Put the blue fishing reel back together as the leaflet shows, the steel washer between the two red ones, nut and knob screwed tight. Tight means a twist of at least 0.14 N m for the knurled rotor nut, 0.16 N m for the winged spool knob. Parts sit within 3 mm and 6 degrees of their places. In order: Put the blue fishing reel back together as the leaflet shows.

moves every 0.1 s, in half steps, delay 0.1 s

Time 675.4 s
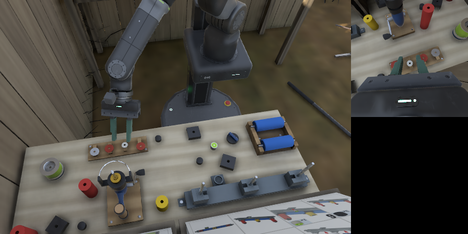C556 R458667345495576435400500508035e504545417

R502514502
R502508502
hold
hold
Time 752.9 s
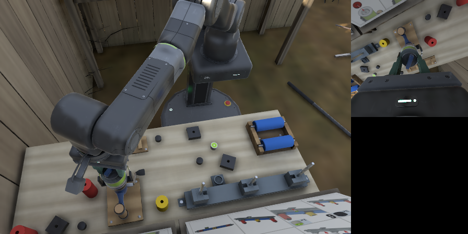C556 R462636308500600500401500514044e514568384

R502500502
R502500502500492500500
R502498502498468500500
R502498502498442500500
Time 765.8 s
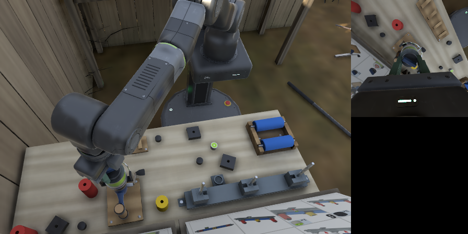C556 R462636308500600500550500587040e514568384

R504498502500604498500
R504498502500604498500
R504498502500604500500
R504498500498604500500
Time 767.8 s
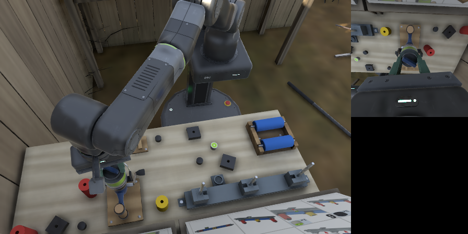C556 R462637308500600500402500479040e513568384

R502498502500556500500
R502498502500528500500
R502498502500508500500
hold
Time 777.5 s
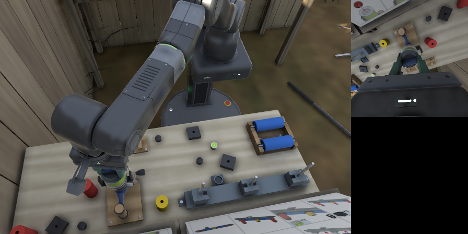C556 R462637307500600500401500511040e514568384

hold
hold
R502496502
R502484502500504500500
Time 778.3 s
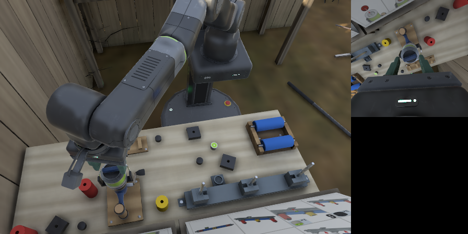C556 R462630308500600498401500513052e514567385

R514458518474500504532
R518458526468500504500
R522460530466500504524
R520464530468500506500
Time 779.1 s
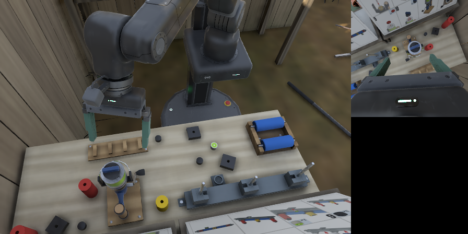C556 R469615318494589456401500513110e525538415

R508490508492500502500
R506494504496500500500
hold
hold
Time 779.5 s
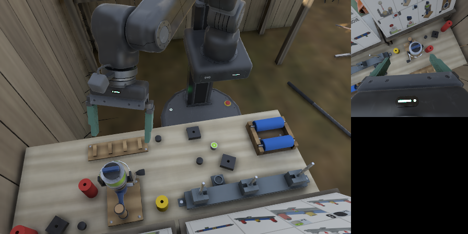C556 R470613319493586450401500513110e527535420

hold
hold
hold
hold
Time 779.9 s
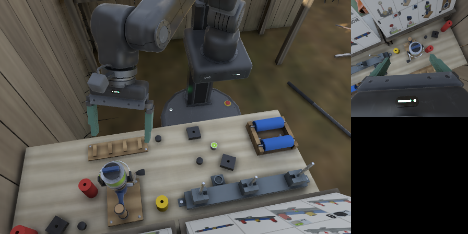C556 R470613319493587450401500513110e527535420

hold
hold
hold
hold
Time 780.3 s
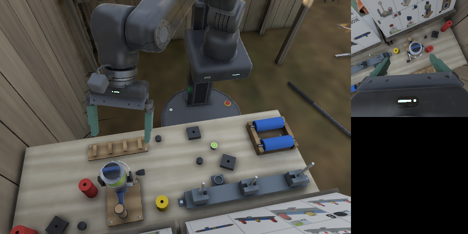C556 R470613319493587450401500513110e527535420

done
